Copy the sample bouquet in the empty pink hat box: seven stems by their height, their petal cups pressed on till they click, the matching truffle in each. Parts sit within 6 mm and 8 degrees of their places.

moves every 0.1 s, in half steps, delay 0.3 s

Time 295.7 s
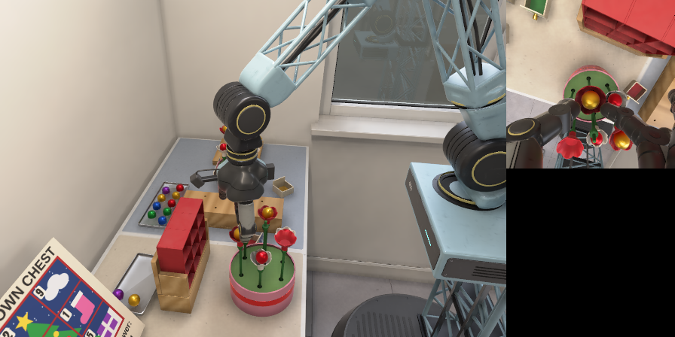C533 R497633404499600503480497598027t500473676i530611667m500524678r470611668e582494439

R500496500t500499500i500504497m500501500
R500474500t500496500m500504500r500503498
R496450500
R480436502498496502500
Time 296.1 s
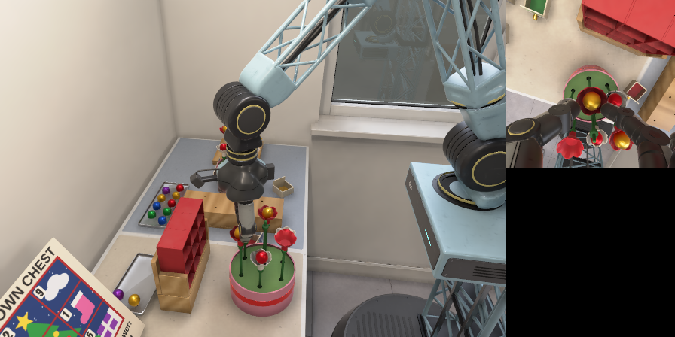C533 R497633405500600503480497598028t500473676i530623658m500524678r470622658e582494439

R456440503498490502500
R418458504498470506500i500500499e470516521
R384478506494452512500
R366494508490440516500i500501499
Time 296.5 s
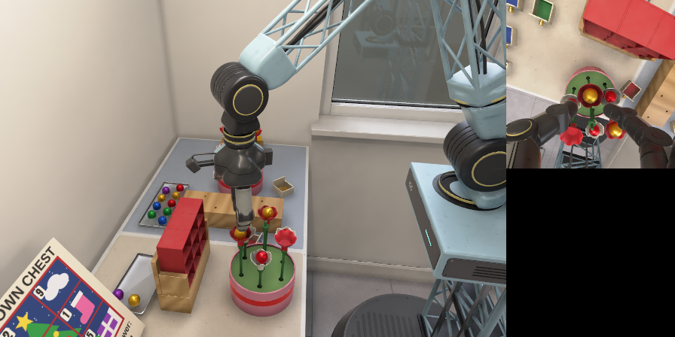C533 R494623405498600503478497598035t500470676i530624657m500528678r470625657e586492439

R364508508488436516500
R372520504488438516500
R380530504486442514500
R392536500486444512500
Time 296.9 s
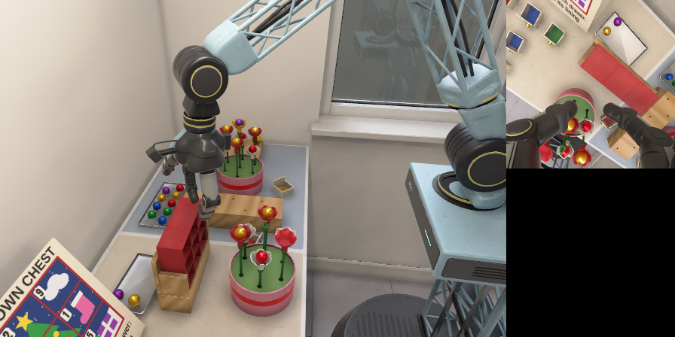C533 R470618406491599496446498584035t500469676i530625656m500528678r470625657e576497445

R400544498484444510500e413580546
R406552496484444510500e418582526
R418562494482444508500e420584513
R432572491482444506500e420592503
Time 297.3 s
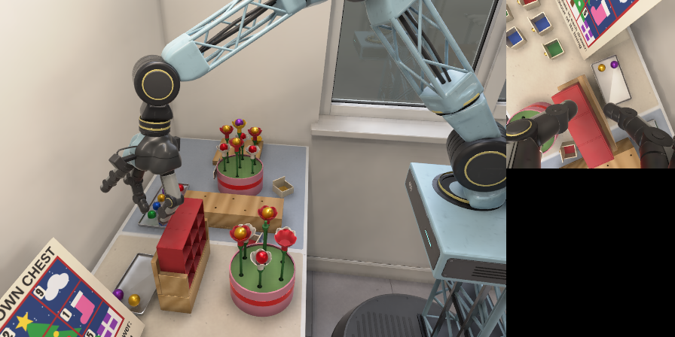C533 R446624405488598482416500554036t500469676i530625657m500528678r470625657e557511455

R440578489482444504500e420600497
R456586487482442502500e424606489
R472592481482442500500e430608481
R486598482482444498500e434612475
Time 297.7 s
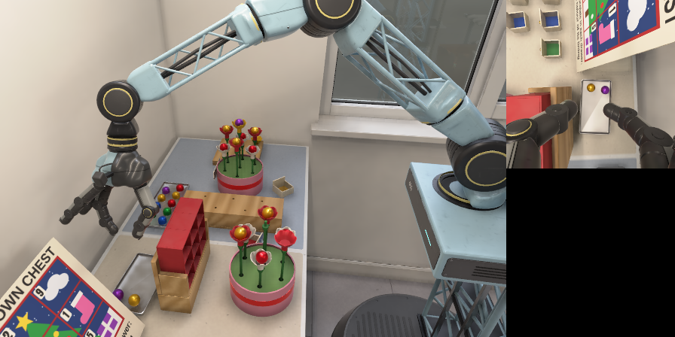C533 R430637404496594467401501516036t500469676i530625657m500528678r470625657e539530458

R500604478482444496500e442618477
R514606478484448496500e453608471
R518590484490468498500e470572477
R514560490
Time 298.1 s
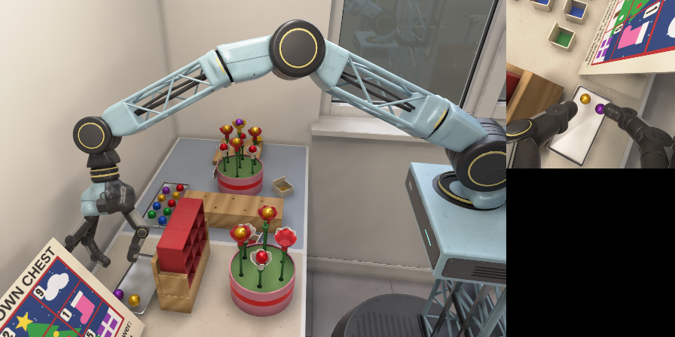C533 R425656400513589457404502474036t500469676i530625657m500528678r470625657e524553455

R508530498
R504510500
hold
hold
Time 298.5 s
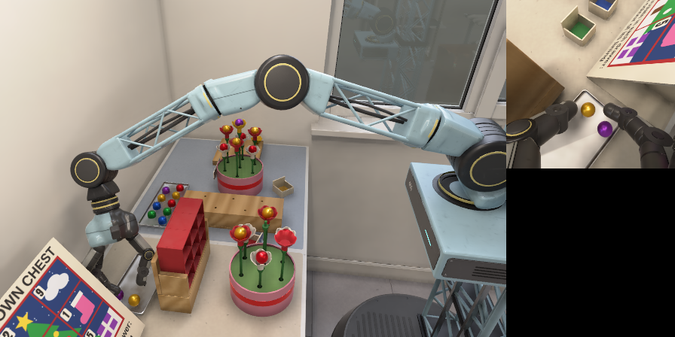C533 R428673397523586456411501455036t500469676i530625657m500528678r470625657e517569450

R500514502502492500500
R502530504502486498500
R502542502500484498500
R502542500500488500500
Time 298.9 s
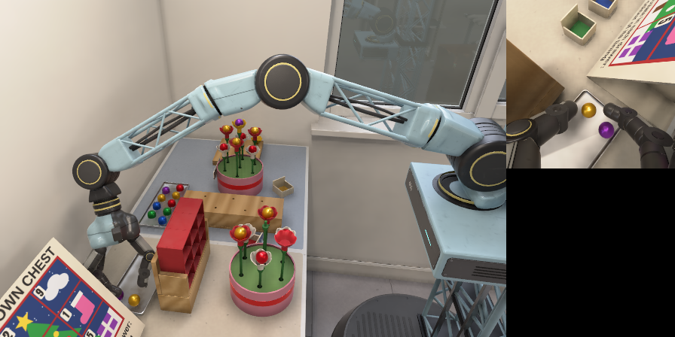C533 R429674397523587456411501455036t500469676i530625657m500528678r470625657e517569451

R500536498
R500528500
R500516502
hold
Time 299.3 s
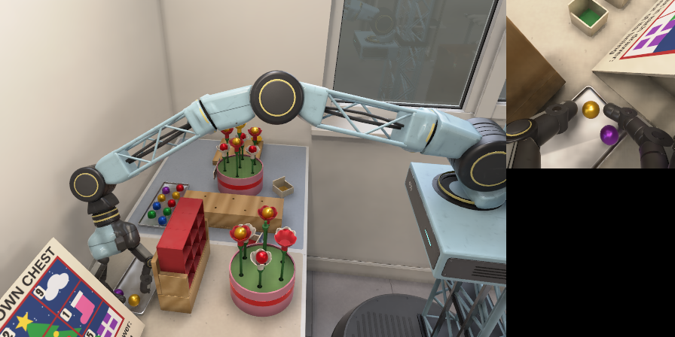C533 R429682398528587459416502446036t500469676i530625657m500528678r470625657e515577448

hold
hold
Rt500502500m500498500
Rt500506500m500495500
Rm500495500
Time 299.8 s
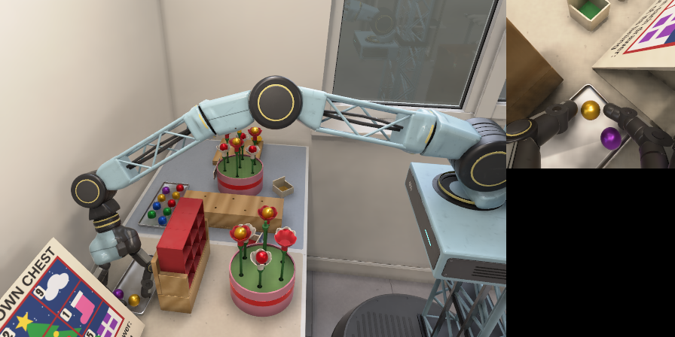C533 R429685398528587459416502446036t500469676i530625657m500528678r470625657e514579448

Rt500506500m500495500
Rt500506500m500495500
Rt500501500m500499500
Rt500503499i500497502m500494498r500499501
Rt500503498i500493506m500493497r500495504
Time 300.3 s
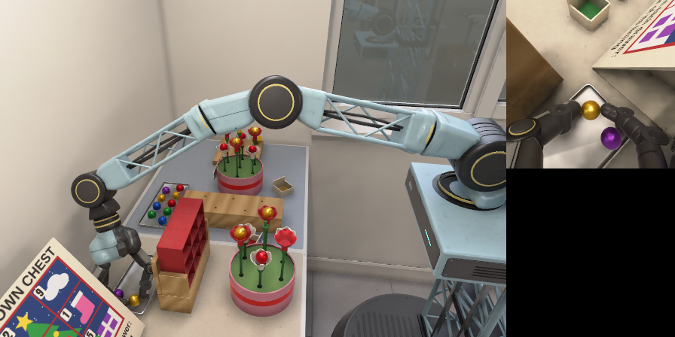C533 R429685398528587459416502446026t500475676i530625657m500524678r470625657e514579448

Rt500505498i500493506m500492497r500493506
Ri500493506m500493498r500493506
R500494500i500492506r500492506
R500474500i500492506r500494504
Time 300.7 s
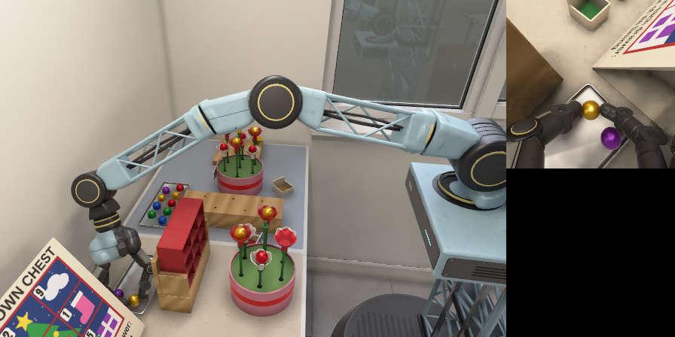C533 R429685398528587459416502446023t500476676i530622659m500522678r470623659e514579448

R500450502i500493505
R498434512i500495503r500495503
R494428526r500494504
R491424552
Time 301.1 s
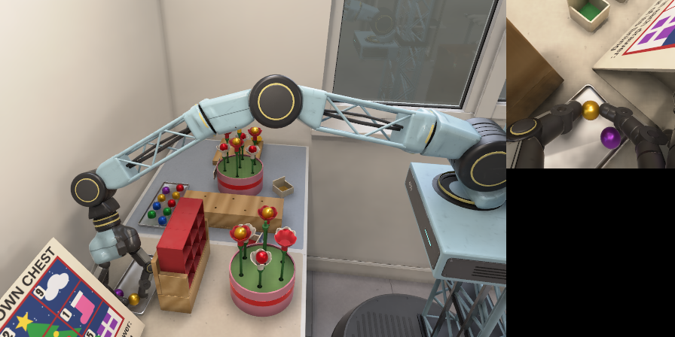C533 R429683398528587459416502446023t500476676i530612667m500522678r470613666e514578448

R493416574500498500500i500498501r500496502
R498404586502498500500
R509394578502498502500
R527388559504496504500
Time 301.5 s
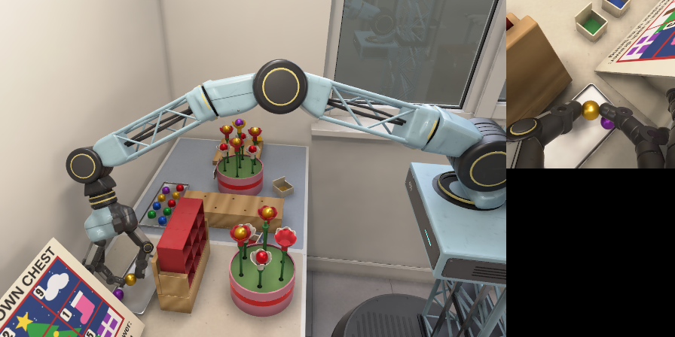C533 R428669403528587459416501446023t500476676i530607670m500522678r470607670e517570451

R543384541504496504500
R562390517506496504500e563396539
R572400497506496504500e569398541
R582414484504496504500
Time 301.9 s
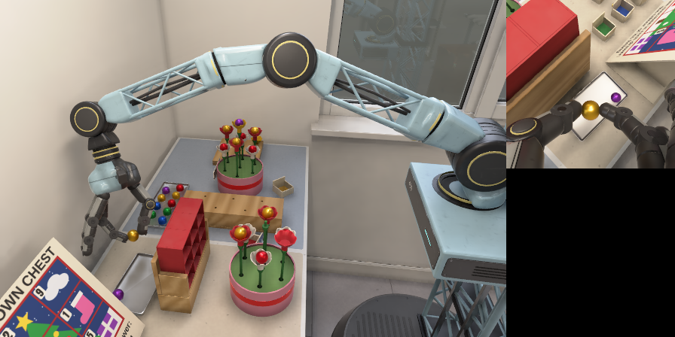C533 R430647419526588461416500445023t500476676i530606671m500522678r470605671e523556458

R587424472504496502500
R597436462504496502500
R603442460504496502500
R611448456504498504500
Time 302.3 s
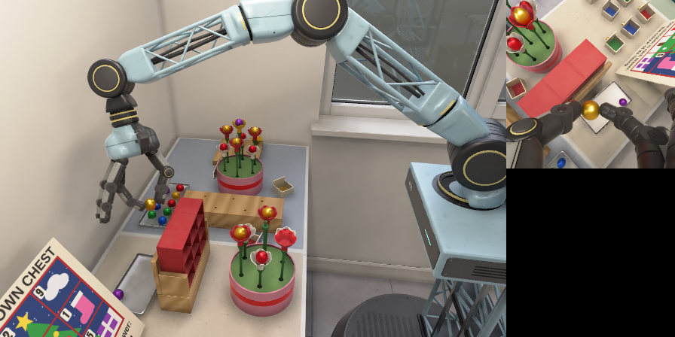C533 R444626420523591464418499443023t500476676i530606671m500522678r470605671e538533465

R617458454504498504500
R623468456504496502500
R627476458502496502500
R629486464502498502500
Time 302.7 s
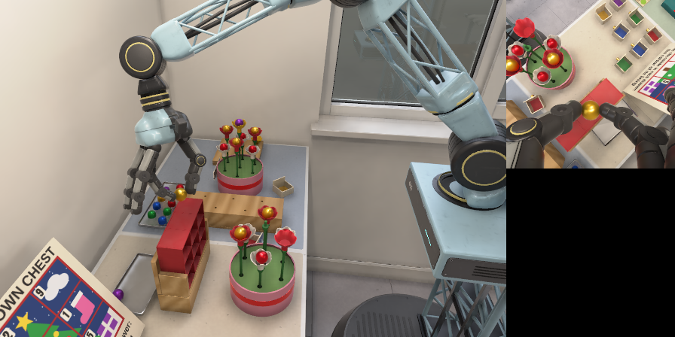C533 R465614412521592468419498441023t500476676i530606671m500522678r470605671e557513462

R631496472502498502500
R628508480
R620524492
R598534500
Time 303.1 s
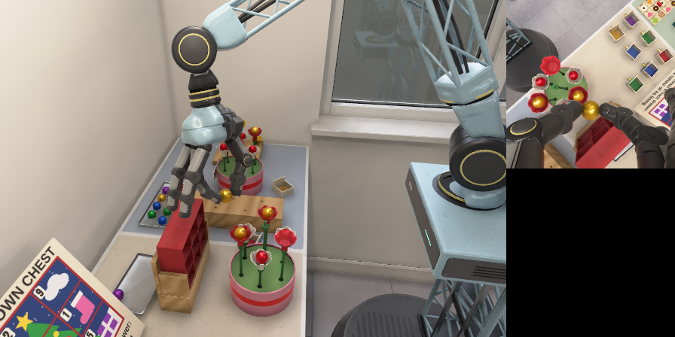C533 R491609404519594470420497440023t500476676i530606671m500522678r470605671e579497456

R560540503
R528534503
hold
R502504502
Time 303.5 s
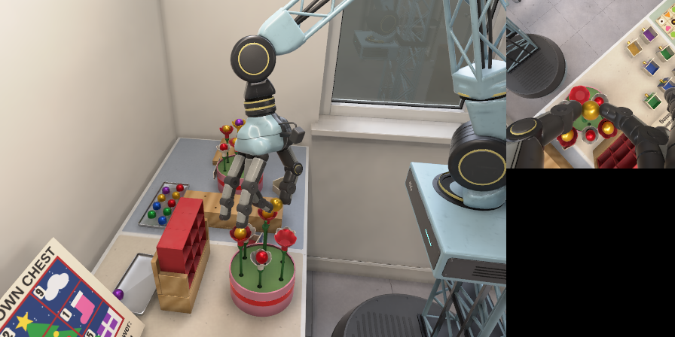C533 R516613401518594471421496439023t500476676i530606671m500522678r470605671e598488450

hold
hold
hold
R502522500
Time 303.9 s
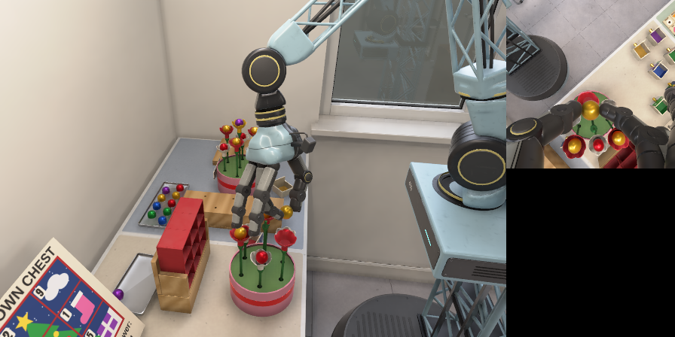C533 R520618402519594471421497439023t500476676i530606671m500522678r470605671e598488450

R504546500502500500500t500504499i500501500m500495499r500501500
R504560500i500502499r500503499
R502558498t500503499i500504498m500496499r500504498
R500546500500500502500i500505497r500505497
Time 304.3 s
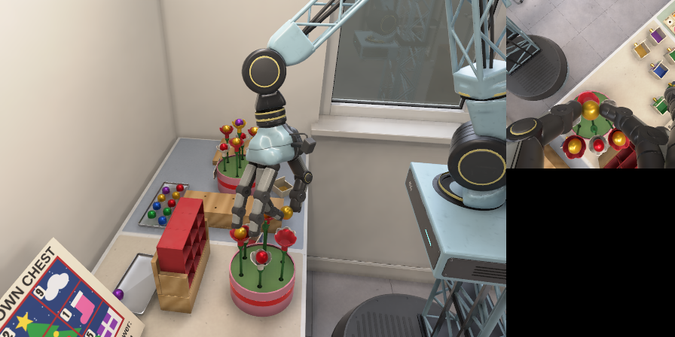C533 R520619402519594471421497439023t500476676i530606671m500522678r470605671e597488451

R500534502t500502500i500503498m500497499r500503498
R500516500t500501500i500499501m500499500r500499500
R500506500t500499500i500496502m500501500r500497502
R500500500
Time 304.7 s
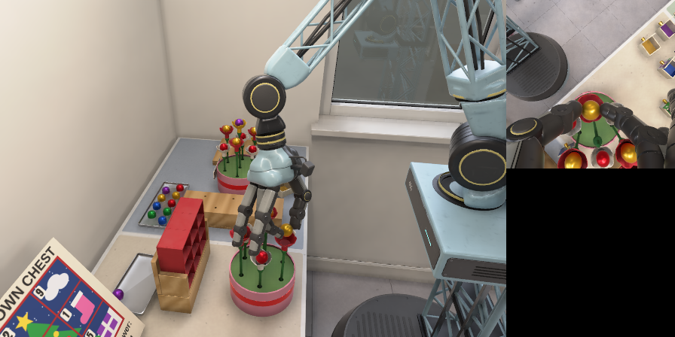C533 R520631402519594472421498439023t500476676i530610669m500522678r470609669e590491453

Rt500499500i500498501m500501500
Rt500499500
Rt500498500m500501500
Ri500506496r500506496
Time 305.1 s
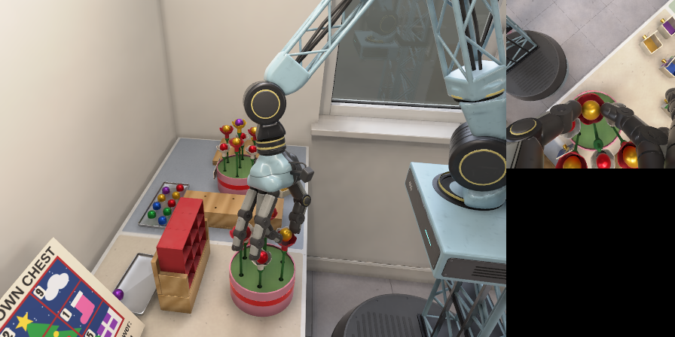C533 R520633402518594472421497439026t500475676i530607670m500524679r470608670e588492454

Ri500512492r500511492
Ri500513490r500513490
Ri500510492r500510492
Rr500506495
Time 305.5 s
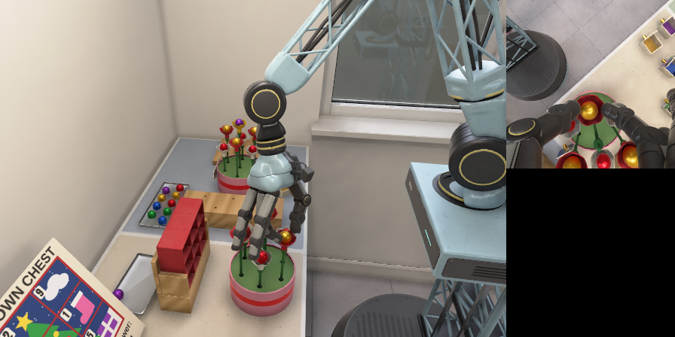C533 R520633402518594472421497439028t500473676i530610668m500525679r470611668e588492454

Ri500503497m500500499r500504497
R500496500i500505496
R500472500t500496500m500504500
R500446504t500492500m500508500
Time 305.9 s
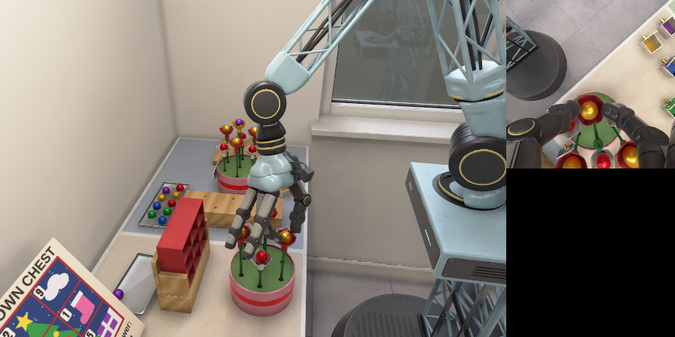C533 R520633402518594472421497439029t500473676i530621661m500525679r470623659e588492454

R494432522t500490500i500504496m500510500r500501499
R485430548t500491500m500508500
R476438586500500500500i500503497m500505500
R472446614502502502500i500505496r500502498
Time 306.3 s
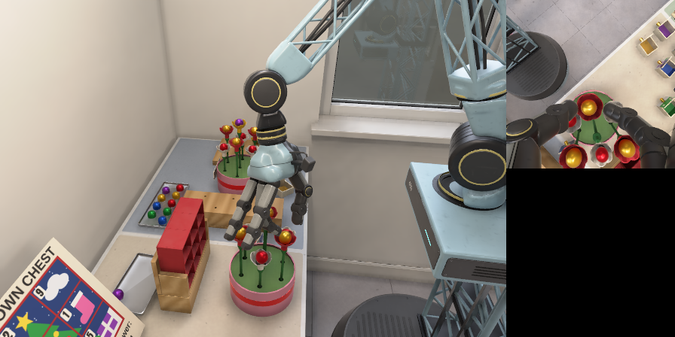C533 R520626402518594472421497439038t500468676i530622659m500530678r470623658e593490452

R474458632506504502500
R476468636508506504500i500502498
R479476638508506504500e516500524
R483482640510506504500r500503497e509502528
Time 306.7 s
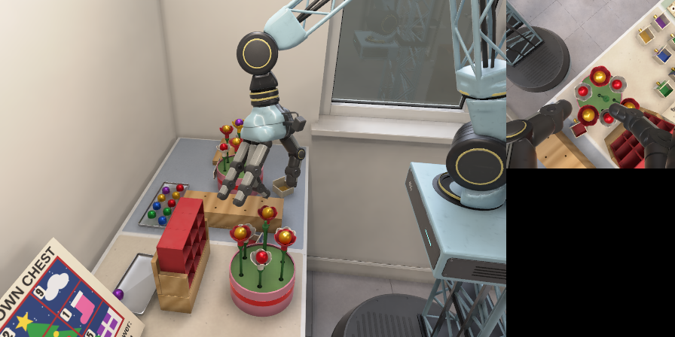C533 R515613421516595472420496440052t500461676i530624658m500536678r470623659e601487453

R483488644510506504500
R485492642510506506500
R487496642510506506500
R491502642510506506500
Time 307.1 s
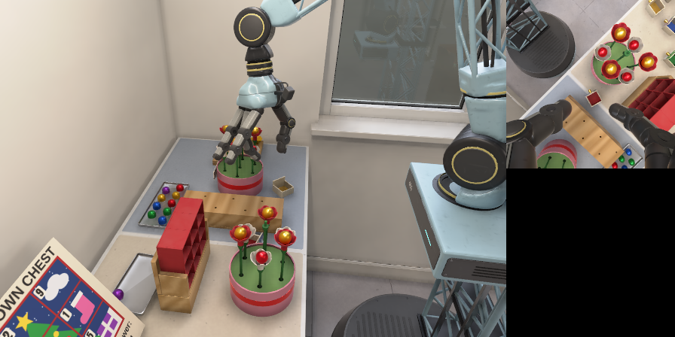C533 R511608450512597477418496443052t500461676i530625657m500536678r470623659e604487457

R491506642510506506500
R493510642512506506500
R493516640512508504500
R495522640512506504500
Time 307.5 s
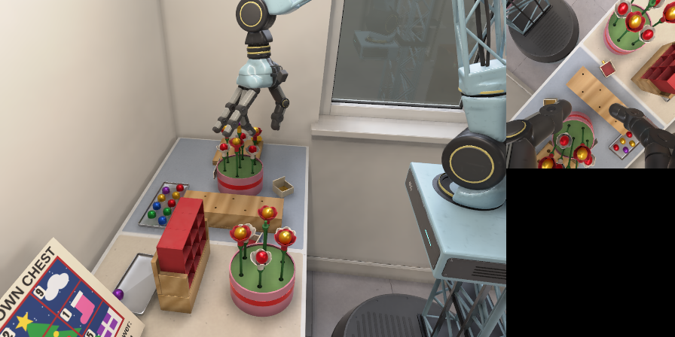C533 R508608479507598482416496447052t500461676i530625657m500536678r470622659e604488464

R495526640510506506500
R497530640510506506500e485526560
R497536638512506504500e483530564
R498544636512506504500
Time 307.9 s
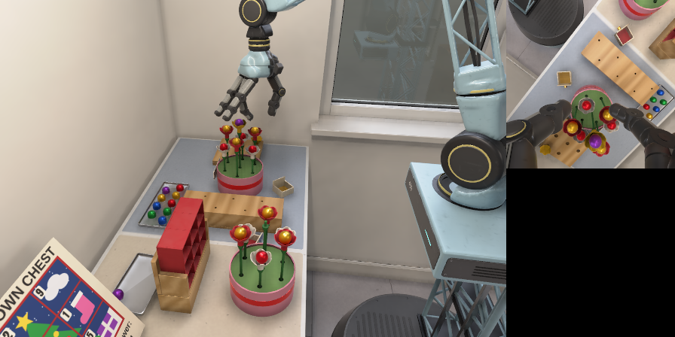C533 R507611509503599488413496450052t500461676i530625657m500536678r470622659e601492473

R498548634512506506500
R500554632510506506500
R500562630510506506500
R498570624512506504500
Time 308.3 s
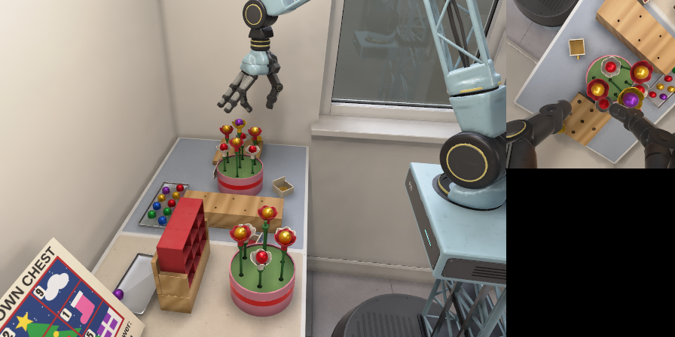C533 R506618537499600494411497454052t500461676i530625657m500536678r470622659e597498486

R498578618512506504500
R498584614512506506500
R498594608512506506500
R498602598512506504500
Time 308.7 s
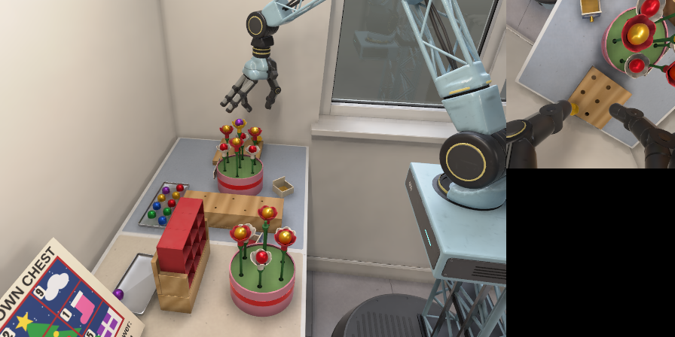C533 R506631564496600500410497458052t500461676i530625657m500536678r470622659e592507500

R495610580512506504500
R495610564512506506500
R497590538512506506500
R498564518512504504500
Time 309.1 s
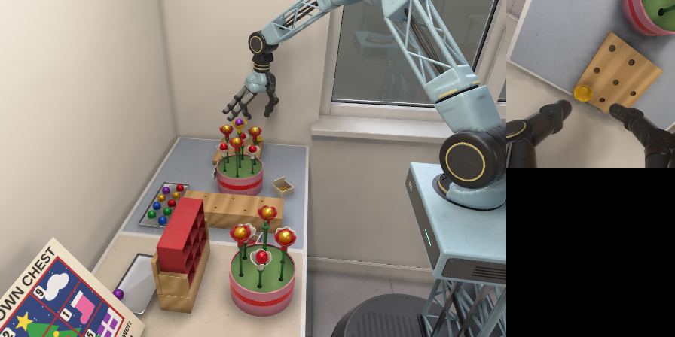C533 R505651586494600507408497462052t500461676i530625657m500536678r470622659e586520514

R498534504
R498514500504500502500
hold
hold
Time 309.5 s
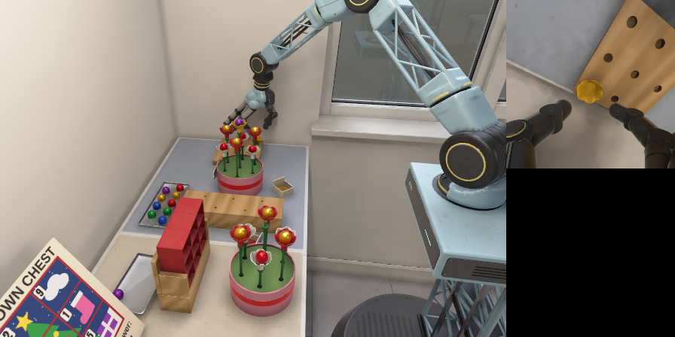C533 R505667593491599514407497465052t500461676i530625657m500536678r470622659e580530520

hold
hold
R500514498
R500530498
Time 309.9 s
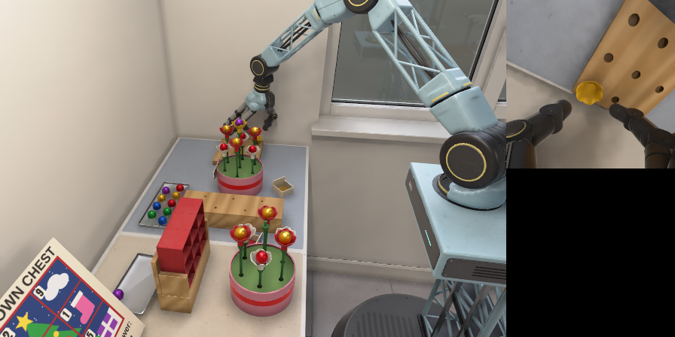C533 R505668593490598515407496465052t500461676i530625657m500536678r470622659e580531520

R500542498
R500540498
R500534498502500500500
R500528498
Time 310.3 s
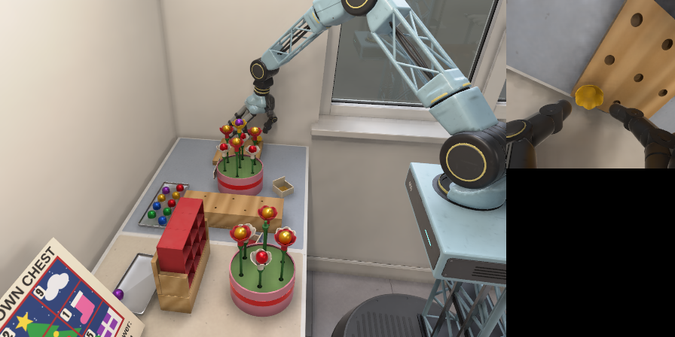C533 R505672593490598515407496465052t500461676i530625657m500536678r470622659e579532521

R500516500
hold
hold
hold
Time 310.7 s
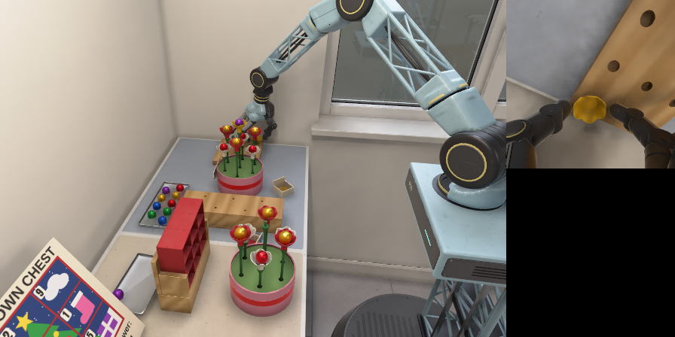C533 R505679593491598515407497465052t500461676i530625657m500536678r470622659e576536522

Rt500504500m500496500r500502498
Rt500506500m500495500
Rm500495500
Rt500502499m500498499
Rt500503499i500495504m500495499r500501499
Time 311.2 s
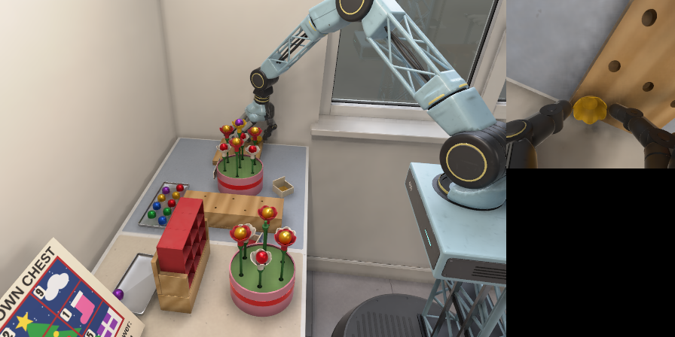C533 R505679593490598515407496465049t500463676i530625657m500535678r470622660e576536523

Ri500493506r500499501
R500486500i500493506m500494499r500498502
R500462500t500503499i500492506r500498502
R496428492
R490400478
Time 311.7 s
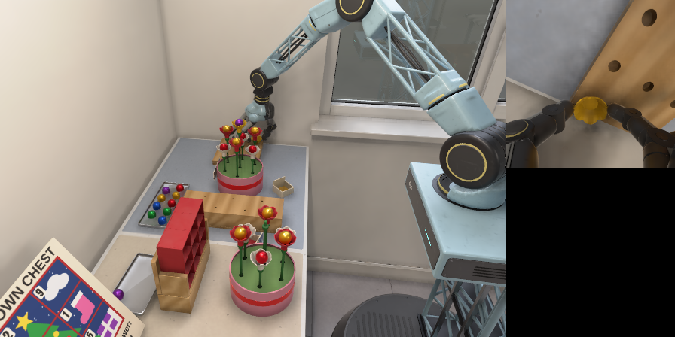C533 R505679593490598515407496465045t500465676i530621660m500534678r470620661e576536523

R483384460i500497502r500499501
R481382444
R483386430
R485392420
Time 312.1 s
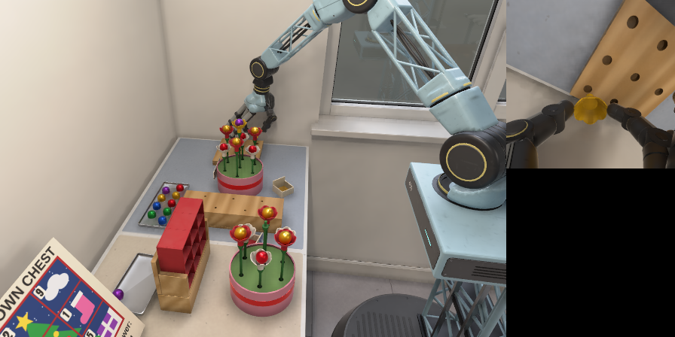C533 R504666591490598516407496465045t500465676i530613666m500533678r470617664e579528518

R488400408
R490408400
R492416392
R494422386
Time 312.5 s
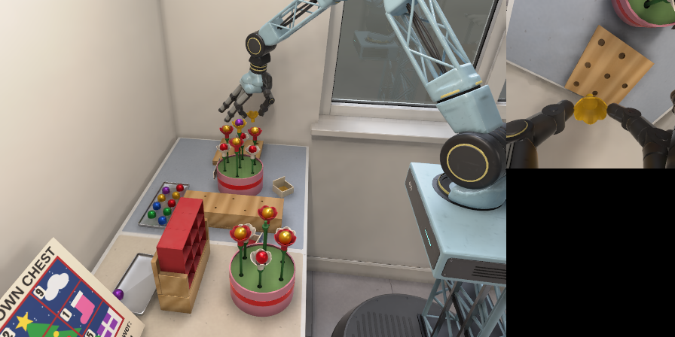C533 R500642577490598516407496464045t500465676i530611667m500533678r470616664e584514504

R496432382
R500440378
R504448374
R504452370e541464433
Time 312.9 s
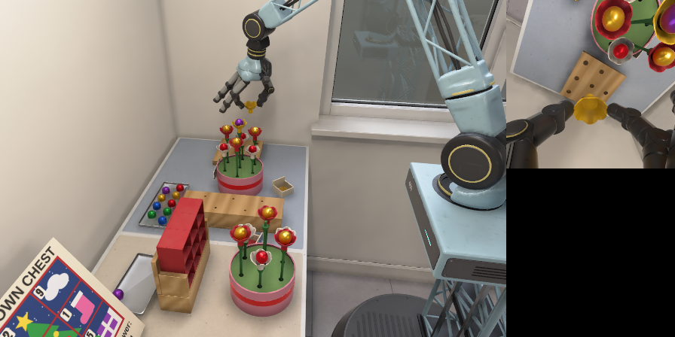C533 R499624556490598516407496464045t500465676i530611667m500533678r470617664e590501487

R506458368
R508466368
R508472366
R508476364
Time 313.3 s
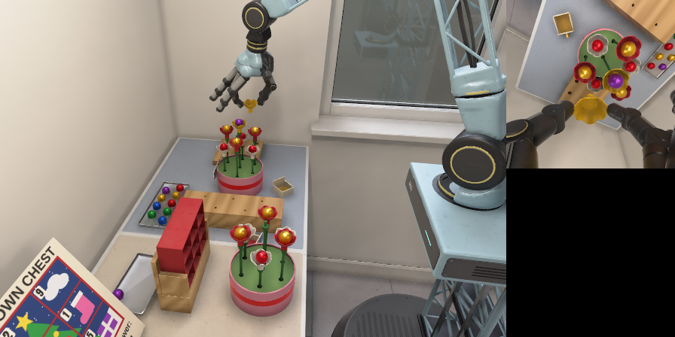C533 R499612529490598516407496465045t500465676i530611667m500533678r470617664e598492471

R510480366
R512484364
R512488364
R512490364
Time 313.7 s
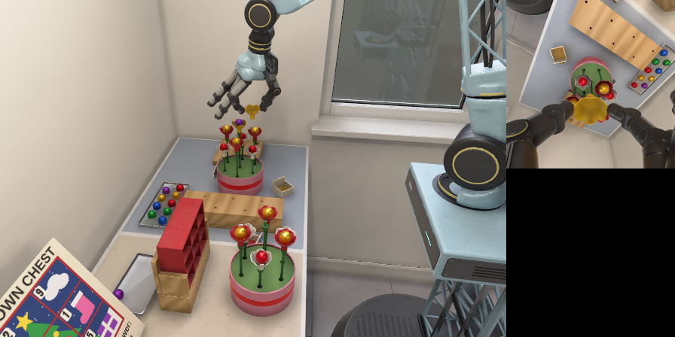C533 R501606502490598516407496465045t500465676i530611667m500533678r470617664e606487457

R512494364
R512496364
R510498364
R512502364
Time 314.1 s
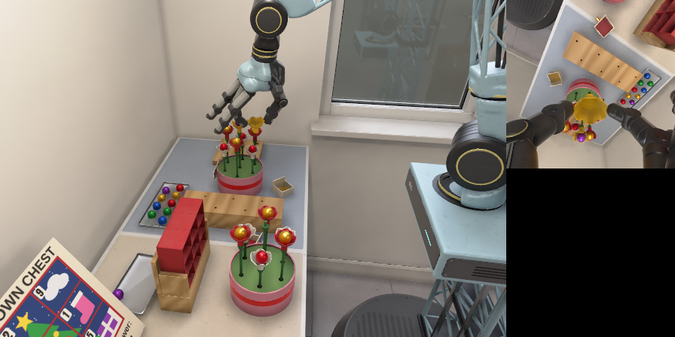C533 R504603473490598516407496465045t500465676i530611667m500533678r470617664e614484447

R512506364
R510510364
R508516370
R508524378
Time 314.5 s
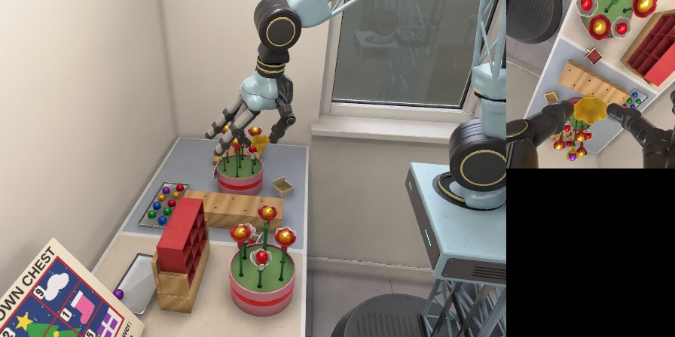C533 R507603445490598516407496465045t500465676i530611667m500533678r470617664e617483441

R506530402498502500500
R503534438
R501530472498500500500
hold
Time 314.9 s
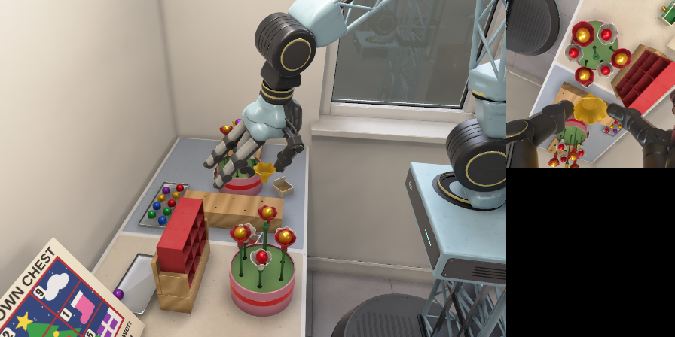C533 R509606418490598516406497465045t500465676i530611667m500533678r470617664e613484438

hold
hold
hold
R502522500
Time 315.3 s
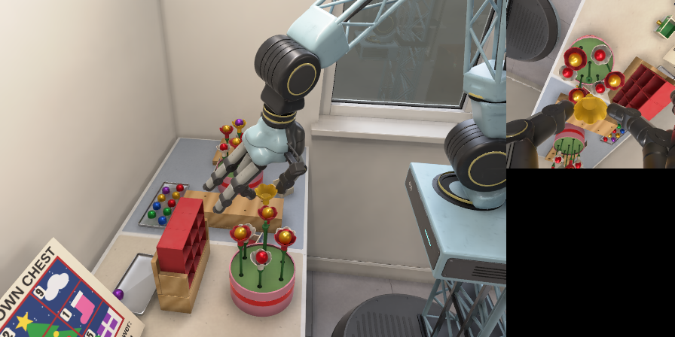C533 R509612409491598516406497465045t500465676i530611667m500533678r470617664e607485438

R502540498
R502548500e470508509
R500542500
R500534500
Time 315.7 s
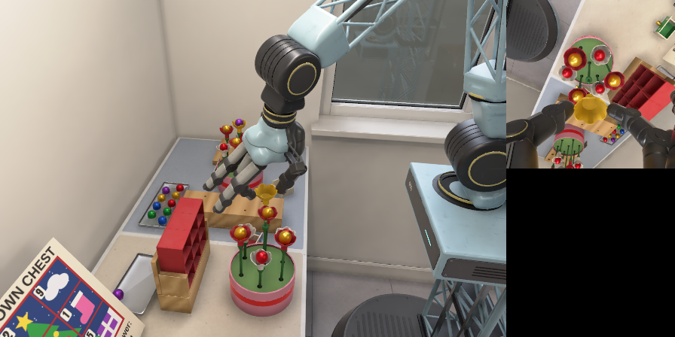C533 R509613409490598515406496465045t500465676i530611667m500533678r470617664e607485438

R500526500
R502522500
R502520500
R500512500
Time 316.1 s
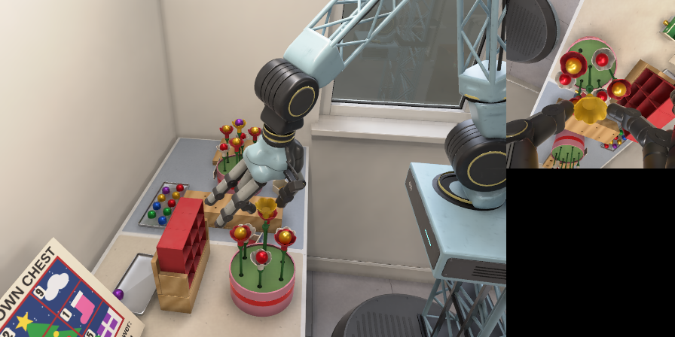C533 R509622409491598515406496465045t500465676i530611667m500533678r470617664e601487439

hold
hold
R498506500
R494510500t500502500m500496499
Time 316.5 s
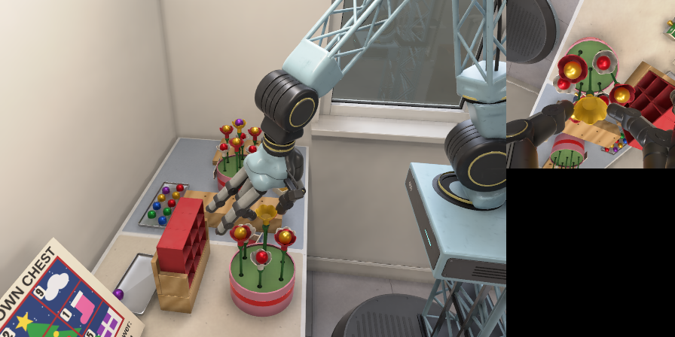C533 R510626408491598515406496465045t500465676i530611667m500533678r470617664e598487439

R496508500t500501500m500499500
Rt500499500m500501500
R500500500
Rt500499500m500501500
